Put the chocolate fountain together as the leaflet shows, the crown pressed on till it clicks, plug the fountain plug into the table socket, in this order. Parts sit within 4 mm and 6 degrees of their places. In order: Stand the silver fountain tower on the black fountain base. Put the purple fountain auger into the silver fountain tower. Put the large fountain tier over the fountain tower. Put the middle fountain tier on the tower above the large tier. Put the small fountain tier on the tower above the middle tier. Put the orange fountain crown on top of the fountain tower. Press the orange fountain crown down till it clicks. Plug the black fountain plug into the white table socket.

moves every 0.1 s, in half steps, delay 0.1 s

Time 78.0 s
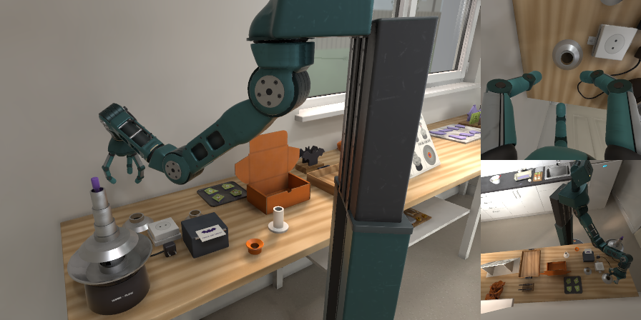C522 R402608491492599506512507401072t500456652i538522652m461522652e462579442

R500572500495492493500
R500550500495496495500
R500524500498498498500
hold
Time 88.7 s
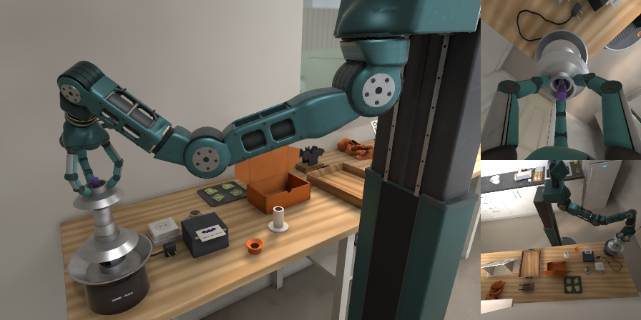C522 R417579410500600502569501427045t500469652i528516652m474515652e484557400

R500522500i487489495m513494495
Ri487489495m513494495
R500500500i487489494m513494495
Ri487489494m513494495
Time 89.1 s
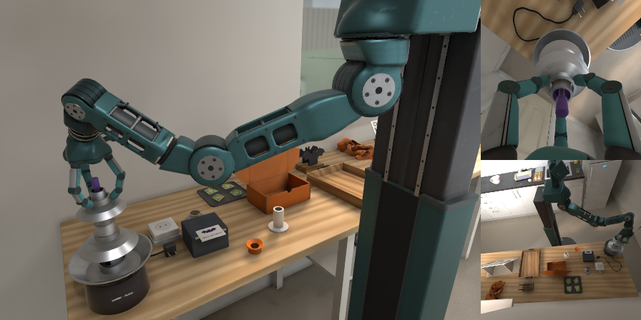C522 R417585410500600502569501427045t500469652i528516652m474515652e486561400

Ri487489494m513494495
Ri487489494m513494495
Ri487489494m513494495
Ri487489494m513494495
Ri487489495m513494495
R502504501i487489495m513494495
R502512501497500500500i487489495m513494495
R502518501i487489494m513494495
R502518501i487489494m513494495
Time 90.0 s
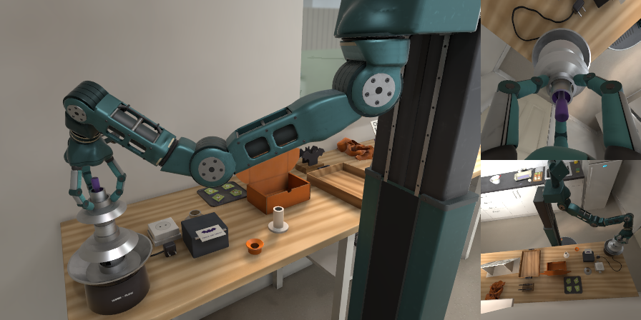C522 R417586410500600500569500427045t500469652i528516652m474515652e486562401

R500524500i487489494m513494495
R500532500i487489494m513494495
R500534500i487489494m513494495
R501532498i487489494m513494495
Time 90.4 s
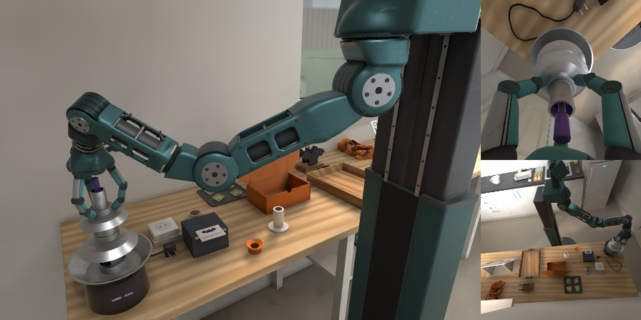C522 R417592410500600500569500427045t500469652i528516652m474515652e487564401

R500522500i487489494m513494495
Ri487489494m513494495
Ri487489494m513494495
Ri487489495m513494495
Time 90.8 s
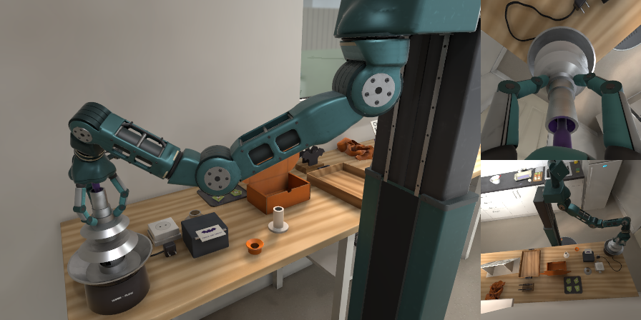C522 R417596410500600500569500427045t500469652i528516652m474515652e489567401

Ri487489495m513494495
Ri487489494m513494495
R502500501t500507498i491493497m508496497
Rt500502499i498498499m502499499
Rt500499500i501500500m499500500
Rt500498500i501501500m499501500
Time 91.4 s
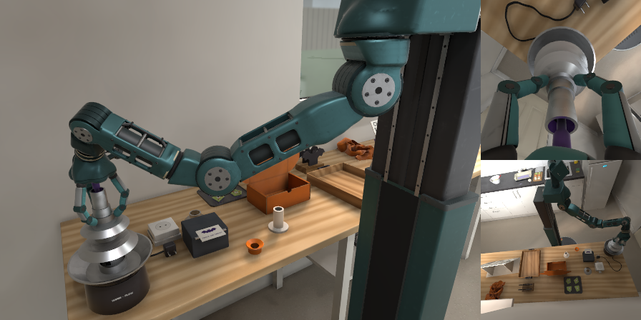C522 R417596410500600500569500427047t500469652i528516652m473516652e489567401

Rt500498500i501501500m499501500
Rt500498500i502501500m498501500
Rt500495500i505503500m494503500
Rt500495500i504502500
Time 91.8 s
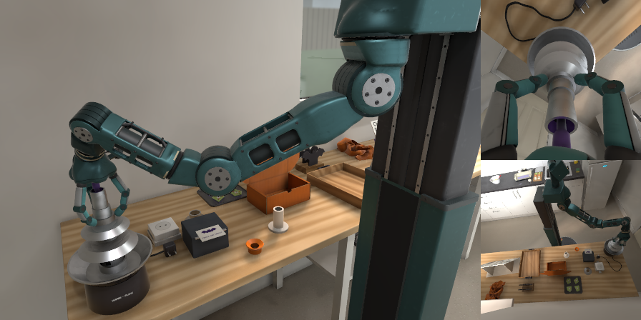C522 R417596410500600500569500427051t500466652i530517652m471517653e489567401

hold
Rt500498500
hold
Rt500499500
Ri501500500
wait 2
R500474500
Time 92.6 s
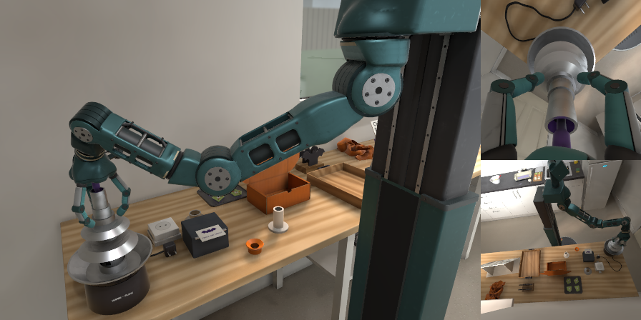C522 R417596410500600500569500427062t500461652i534519652m466520653e489567401

R500448500
R500426500
R501418498
R501412498
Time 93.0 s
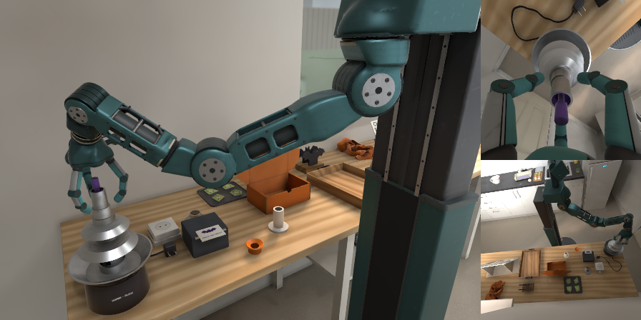C522 R417584410500600500569500427062t500461652i534520652m466520653e486562401

R500412503t500498500i501501500m499501500
R504414517500498503500
R511424539
R523452565500502506500
